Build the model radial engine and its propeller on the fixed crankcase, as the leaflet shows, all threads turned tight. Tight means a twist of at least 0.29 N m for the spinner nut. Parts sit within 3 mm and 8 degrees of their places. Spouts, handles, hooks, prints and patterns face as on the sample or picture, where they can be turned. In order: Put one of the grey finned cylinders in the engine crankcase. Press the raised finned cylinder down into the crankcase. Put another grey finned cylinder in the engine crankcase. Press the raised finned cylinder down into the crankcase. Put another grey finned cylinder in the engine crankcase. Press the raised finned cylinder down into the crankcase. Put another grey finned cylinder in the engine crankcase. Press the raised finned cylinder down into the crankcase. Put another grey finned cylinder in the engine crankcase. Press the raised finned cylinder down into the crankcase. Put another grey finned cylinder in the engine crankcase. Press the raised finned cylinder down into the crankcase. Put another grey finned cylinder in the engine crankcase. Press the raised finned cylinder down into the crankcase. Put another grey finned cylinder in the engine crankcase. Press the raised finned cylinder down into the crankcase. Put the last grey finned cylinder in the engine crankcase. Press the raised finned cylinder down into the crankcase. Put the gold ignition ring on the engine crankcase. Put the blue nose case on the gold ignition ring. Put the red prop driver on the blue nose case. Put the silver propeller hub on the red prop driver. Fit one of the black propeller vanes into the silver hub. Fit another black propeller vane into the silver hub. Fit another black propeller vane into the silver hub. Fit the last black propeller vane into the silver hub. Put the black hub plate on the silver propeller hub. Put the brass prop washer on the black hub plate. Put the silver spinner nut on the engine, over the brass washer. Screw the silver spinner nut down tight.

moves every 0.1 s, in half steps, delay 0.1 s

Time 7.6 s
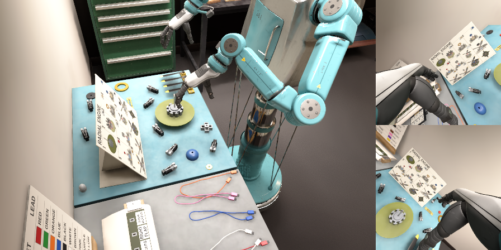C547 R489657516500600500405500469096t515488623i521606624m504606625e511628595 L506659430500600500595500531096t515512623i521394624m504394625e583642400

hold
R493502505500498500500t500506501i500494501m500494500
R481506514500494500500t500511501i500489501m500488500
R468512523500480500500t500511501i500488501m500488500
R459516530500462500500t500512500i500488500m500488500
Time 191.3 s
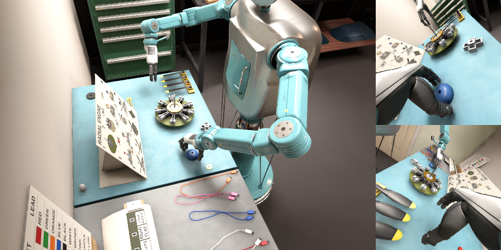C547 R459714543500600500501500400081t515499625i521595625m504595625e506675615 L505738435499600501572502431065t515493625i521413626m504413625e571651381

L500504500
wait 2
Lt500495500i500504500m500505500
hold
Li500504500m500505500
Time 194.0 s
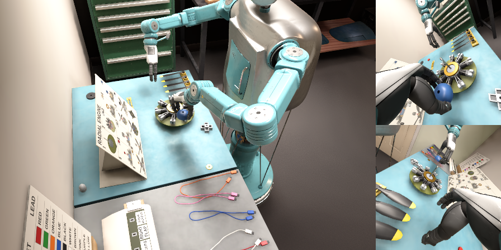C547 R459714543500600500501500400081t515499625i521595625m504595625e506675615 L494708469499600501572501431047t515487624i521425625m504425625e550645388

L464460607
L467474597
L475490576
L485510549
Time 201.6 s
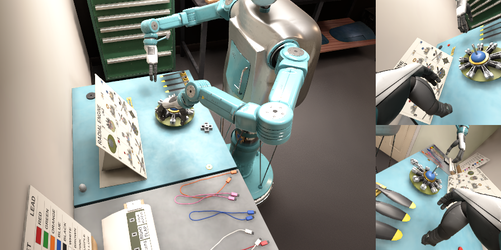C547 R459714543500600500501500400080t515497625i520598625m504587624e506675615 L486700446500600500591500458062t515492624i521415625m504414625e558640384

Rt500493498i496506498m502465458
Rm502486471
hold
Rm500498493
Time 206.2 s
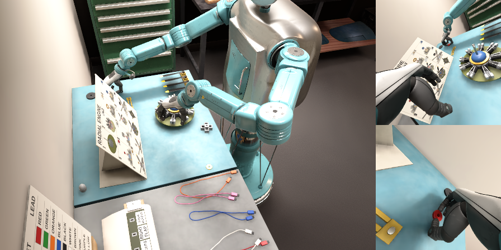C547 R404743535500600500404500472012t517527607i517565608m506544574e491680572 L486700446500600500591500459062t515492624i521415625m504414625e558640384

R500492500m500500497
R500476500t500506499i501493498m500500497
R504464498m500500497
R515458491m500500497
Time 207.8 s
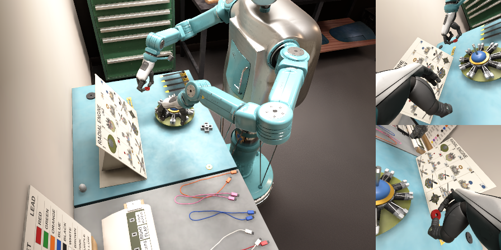C547 R454714510499600500445500416011t518529607i518564608m506545563e498683593 L486700446500600500591500459062t515492624i521415625m504414625e558640384

R604468446500458498500
R600474445500470498500
R585484454500482498500
R559498467
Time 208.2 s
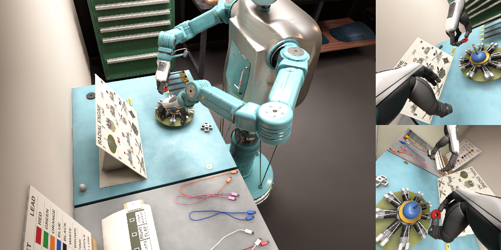C547 R476707499500600500472500404011t518529607i518564608m506545563e496683588 L486700446500600500591500459062t515492624i521415625m504414625e558640384

R534506483498496500500
R515506493
hold
R500500500500500498500
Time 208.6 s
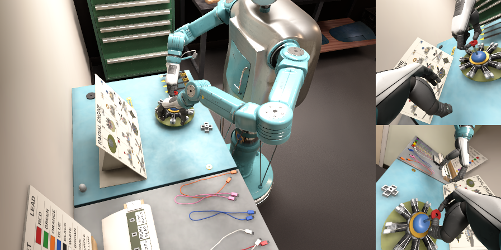C547 R485707494499600500476500403011t518529607i518564608m506545563e497685585 L486700446500600500591500459062t515492624i521415625m504414625e558640384

hold
hold
R498500500504500498500
R496500500508500497500
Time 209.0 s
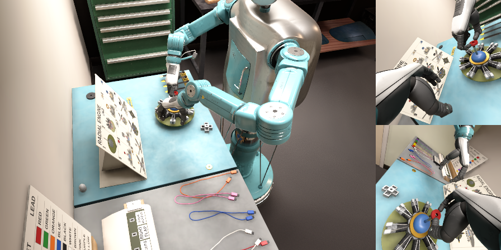C547 R485707494500600500476500403011t518529607i518564608m506545563e497685585 L486700446500600500591500459062t515492624i521415625m504414625e558640384

R496500498510500497500
R496500498510500497500
R498500500509500495500
R498500500509500495500
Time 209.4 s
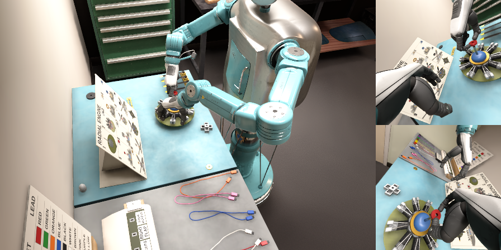C547 R484707494502600507477507403011t518529607i518564608m506545563e495683581 L486700446500600500591500459062t515492624i521415625m504414625e558640384

R498504500506500497500
R498510500
R500514500
R500516500
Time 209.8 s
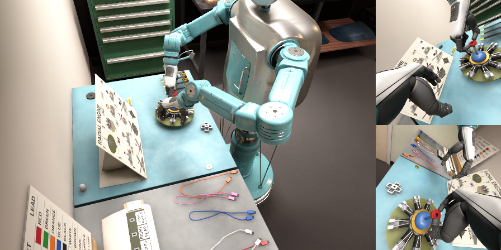C547 R484708494505599511477512403011t518529607i518564608m506545563e494682579 L486700446500600500591500459062t515492624i521415625m504414625e558640384

R500518500
R500518500
R500514500
R498512500502500500500
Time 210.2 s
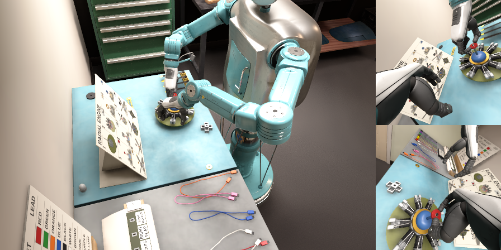C547 R484711494505599511477511403011t518529606i518564607m506545563e495684580 L486699446500600500591500459062t515492624i521415625m504414625e558640384

R498512500
L498500498
hold
Rt498505498
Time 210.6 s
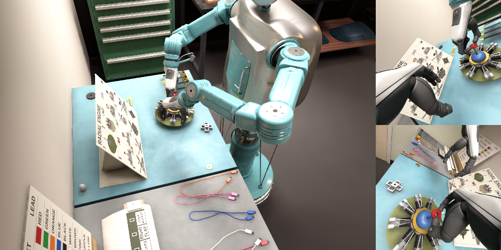C547 R484711494504599511477512403010t519529606i518563607m506545563e495684580 L486699446500600500591500459062t515492624i521415625m504414625e558640384

R500506500504500500500
R498502500506500501500
R498500500506500501500
hold
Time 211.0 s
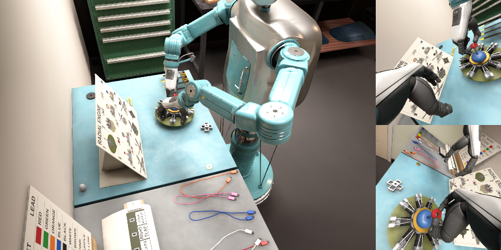C547 R484711495504599514477515404010t518529606i518563607m506545563e494683579 L486699446500600500591500459062t515492624i521415625m504414625e558640384

R498504500502500500500
R498510500
R498514500
R498514500
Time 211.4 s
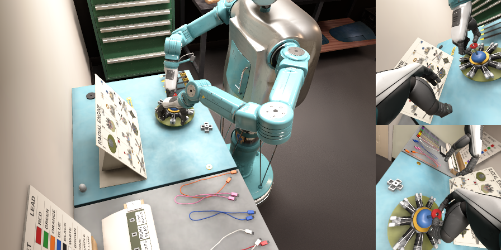C547 R484711495504599515477516404010t518529606i518563607m506545563e494683578 L486699446500600500591500459062t515492624i521415625m504414625e558640384

R498514500
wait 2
R498510500502500500500
R498506500504500500500
R498502498506500499500
R498500498506500499500
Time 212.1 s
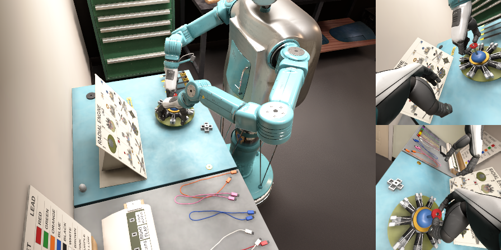C547 R484711495504599516477517404010t518530606i518563607m506545563e494683578 L486699446500600500591500459062t515492624i521415625m504414625e558640384

R498502498
R498506500502500500500
R498510500
R498514500
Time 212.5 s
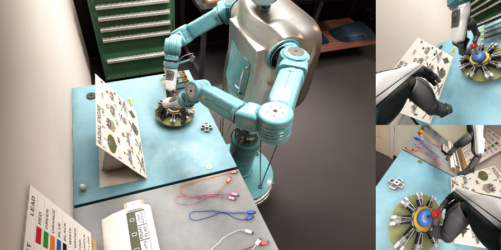C547 R484711495504598519477519405010t518529606i518563607m506545563e493682576 L486699446500600500591500459062t515492624i521415625m504414625e558640384

hold
R498514500
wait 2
R498510500502500498500
R498508500504500498500
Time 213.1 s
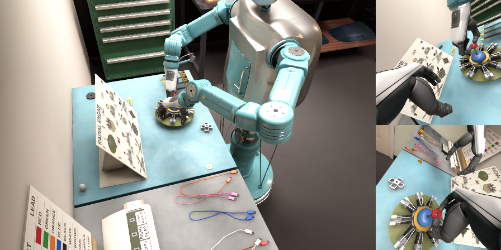C547 R484711495504598519477519405010t518529606i518563606m506545563e493682576 L486699446500600500591500459062t515492624i521415625m504414625e558640384

R498506498506500499500
R500502498506500499500
R500502498504500498500
R500502500504500498500
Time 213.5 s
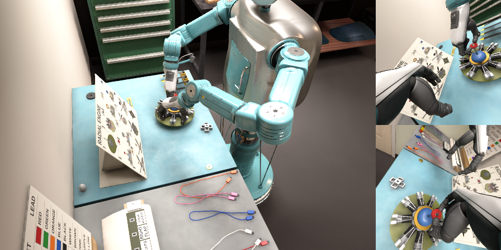C547 R484711495505597523478523405010t518529606i518563607m506545563e492681575 L486699446500600500591500459062t515492624i521415625m504414625e558640384

R500504500
R498508500
R498512500
R498516500
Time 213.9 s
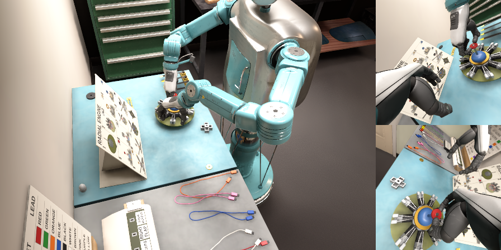C547 R484711495505597524478525406009t518529606i518563607m506545563e492681574 L486699446500600500591500459062t515492624i521415625m504414625e558640384

hold
hold
R498512500504500498500
R498508500
R500506502504500498500
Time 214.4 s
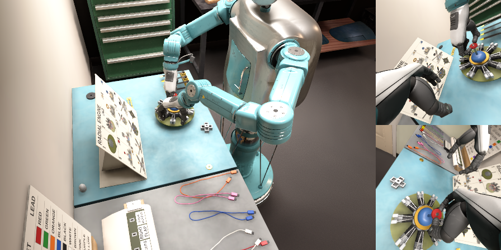C547 R484711495505597525478525406010t518529606i518563606m506545563e492681573 L486699446500600500591500459062t515492624i521415625m504414625e558640384

R500502502504500498500
R498502502506500499500
hold
R498502500
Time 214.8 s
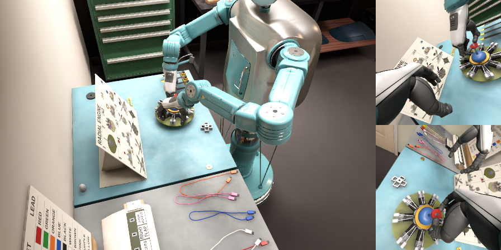C547 R484711495506596528479529407009t518530607i518563607m506545563e492680572 L486699446500600500591500459062t515492624i521415625m504414625e558640384

R500506500
R500510500
R500510500
hold
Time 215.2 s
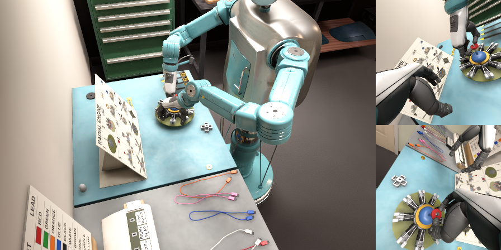C547 R484712495506596528478529407009t517530607i518563607m506545563e492680572 L486699446500600500591500459062t515492624i521415625m504414625e558640384

hold
hold
R500514500
R500530500t501504497
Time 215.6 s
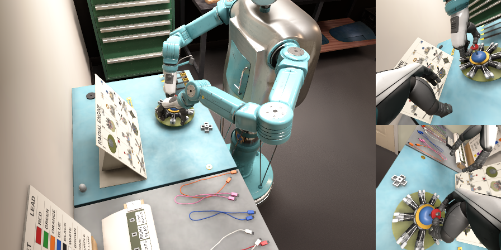C547 R484713495506596528478529407009t517530607i518563607m506545563e492681572 L486699446500600500591500459062t515492624i521415625m504414625e558640384

R500538500
R500536500
R500528500
R500520500
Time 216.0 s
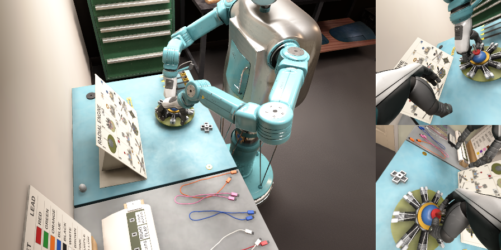C547 R484721495506596528478529407009t518530607i518563607m506545563e494683573 L486699446500600500591500459062t515492624i521415625m504414625e558640384

hold
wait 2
R500504500t500502499i501497500
R500500500t500501500i500499500
Rt500499500i500501500
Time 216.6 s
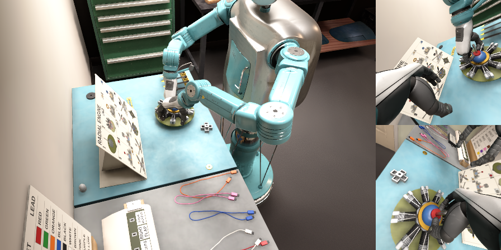C547 R484722495506596528478529407009t518529607i518563606m506545563e494684573 L486699446500600500591500459062t515492624i521415625m504414625e558640384

R500496502t500498500i500502500
R500486502t500497500i500503500
R500474500t499497500i499503500
R500470498t499494500i499506500m500499504
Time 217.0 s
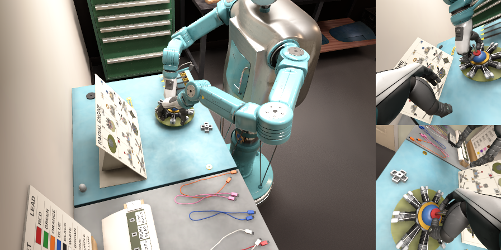C547 R484720495506596528478529407013t518527607i518566607m506545563e494684573 L486699446500600500591500459062t515492624i521415625m504414625e558640384

R498474498m500500506
R498484500m500500506
Rm500500506
Rm500499505
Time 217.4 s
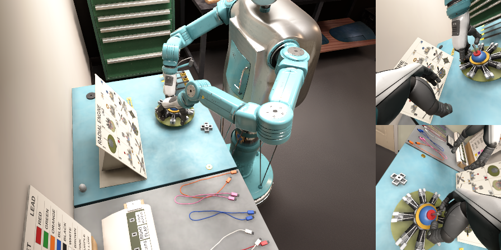C547 R483715495506596528478529407021t517522607i517571607m506544569e493682572 L486699446500600500591500459062t515492624i521415625m504414625e558640384

hold
Rm500500502
R500490498
R499470494
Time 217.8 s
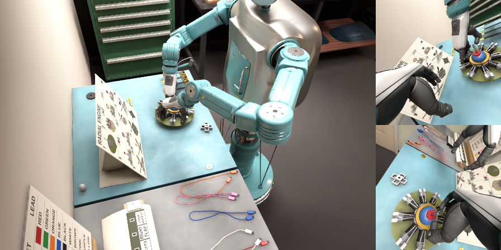C547 R483715495506596528478529407021t517521607i517571607m506543574e493682572 L486699446500600500591500459062t515492624i521415625m504414625e558640384

R497442494
R496412500
R495392508496498500500
R493380513492494501500e470440501
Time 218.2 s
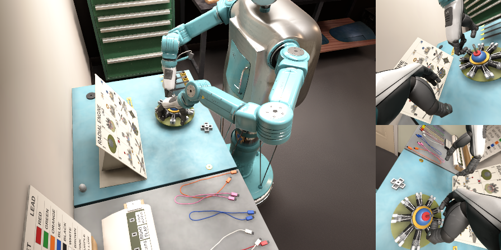C547 R483704494506596528478529407021t517521607i517571607m506544574e489677570 L486699446500600500591500459062t515492624i521415625m504414625e558640384

R486380525492492501500e466422523
R480388540490490501500e474428540
R474416562488490501500
R472456582488490501500
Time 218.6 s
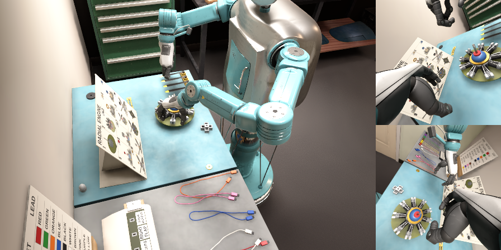C547 R480679499504598522483522404021t517521607i517571607m506544574e483662574 L486699446500600500591500459062t515492624i521415625m504414625e558640384

R473502594488490501500
R478540600488490501500
R488566601488490501500
R497582598488488501500e578548612
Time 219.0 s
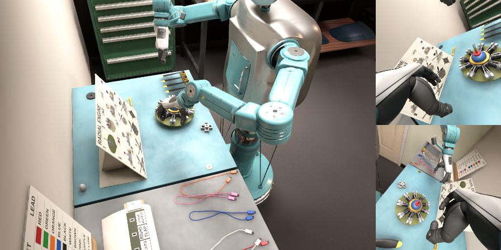C547 R475677518501599512490513401021t517521607i517571607m506544574e488665594 L486700446500600500591500459062t515492624i521415625m504414625e558640384

R505590591488488501500e587542603
R510596583488490501500
R515596576492492501500
R518594566494496499500
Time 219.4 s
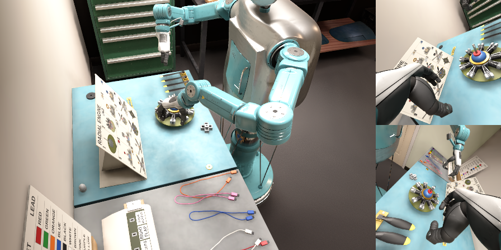C547 R475695537500600503498503400021t517521607i517571607m506544574e506673616 L486700446500600500591500459062t515492624i521415625m504414625e558640384

R515582550
R509562529500498500500
R505538513
hold
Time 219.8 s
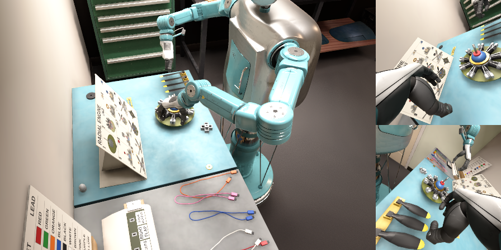C547 R478712547500600500501500400021t517521607i517571607m506544574e519672627 L486699446500600500591500459062t515492624i521415625m504414625e558640384

hold
R500500500
hold
B500501499
B496509491
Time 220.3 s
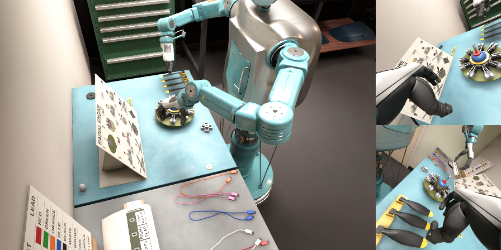C547 R478715548500600500501500400021t517521607i517571607m506544574e519673627 L486699446500600500591500459062t515492624i521415625m504414625e558640384

B491523476
B487536462
B484543456
B484541458
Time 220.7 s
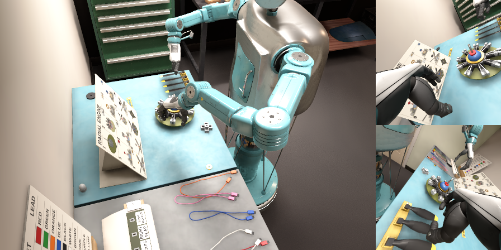C547 R488714547500600500493500400021t517521607i517571607m506544574e533673623 L487699445500600500587500451062t515492624i521415625m504414625e554640378

B488532467
B494517482
hold
hold
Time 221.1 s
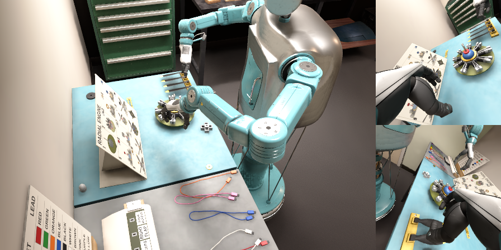C547 R499714544500600500484500401021t517521607i517571607m506544574e553673616 L489699442500600500583500444062t515492624i521415625m504414625e550640369

hold
hold
hold
hold
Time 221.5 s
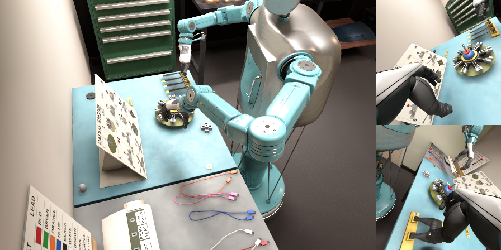C547 R498714545500600500485500401021t517521607i517571607m506544574e552673616 L489699443500600500583500444062t515492624i521415625m504414625e550640370

L502502502i500499500
L513508511t500502500i500498500m500499500
L524516522500504500500
L539524536500518500500
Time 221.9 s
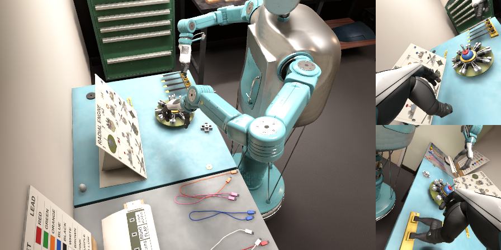C547 R498714545500600500485500401021t517521607i517571607m506544574e552673616 L491701445500600500583500444063t515492624i521414625m504414625e550641370

L550532547500532500500
L557538552500546500500
L559540554502556500500
L559540554502560500500e478510516
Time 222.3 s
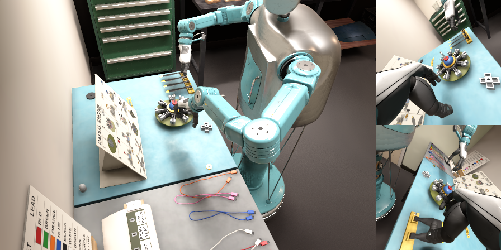C547 R498714545500600500485500401021t517521607i517571607m506544574e552673616 L501708454500600500565500424065t515493624i521414625m504413625e548644371

L559542554502562500500e470506523
L557542554502562500500e463508531
L555544551500560500500e460514536
L552548547500550500500e462520539
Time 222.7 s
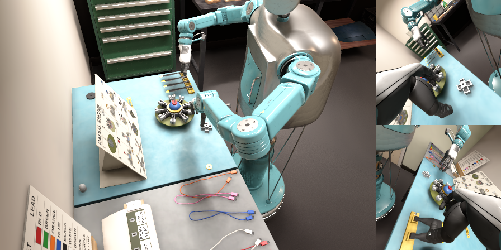C547 R498715545500600500485500401021t517521607i517571607m506544574e552673616 L514717466500600501526501403065t515493624i521414625m504413625e542646376

L546548543502536500500
L533542529502520500500
L519534516
L507518507
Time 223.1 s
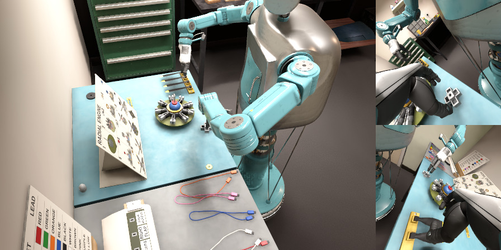C547 R498715545500600500485500401021t517521607i517571607m506544574e552673616 L522726474500600502503502400065t515493624i521414625m504413625e535651383

hold
L500500500
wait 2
L500514500
L500528500
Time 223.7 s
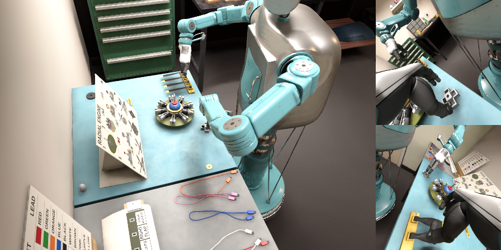C547 R498714545500600500485500401021t517521607i517571607m506544574e552673616 L523728474500600502503502400065t515493624i521414625m504413625e535653384

L500540500
L500542498
L500536500
L500524500
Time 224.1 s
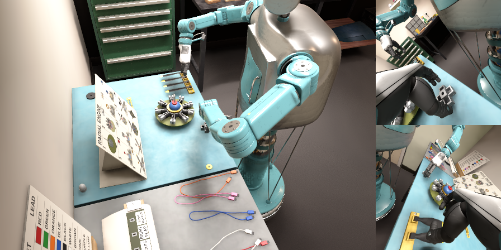C547 R498714545500600500485500401021t517521607i517571607m506544574e552673616 L523735474500600502503502400065t515493624i521414625m504413625e535658385

L500514500
hold
hold
hold
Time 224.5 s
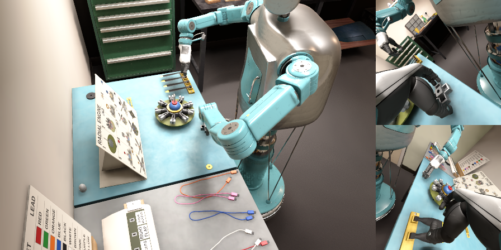C547 R498714545500600500485500401021t517521607i517571607m506544574e552673616 L523738474500600502503502400065t515493624i521414625m504413625e535660386

hold
Lt500497500i500503500m500503500
Lt500494500i500505500m500505500
Li500505500
Lt500495500i500505500m500505500
Lt500496500i500505500m500505500
Lt500496500i500505500
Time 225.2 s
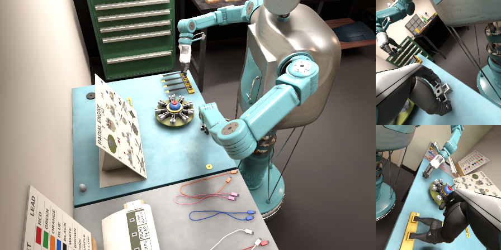C547 R498714545500600500485500401021t517521607i517571607m506544574e552673616 L523738474500600502503502400054t515488624i521419625m504418625e535660386

Lt500501500i499500500m500505500
Lt500496500i500502500m501500500
Lt501490499i500505499m500501500
Lt501485498i500508499m500502499
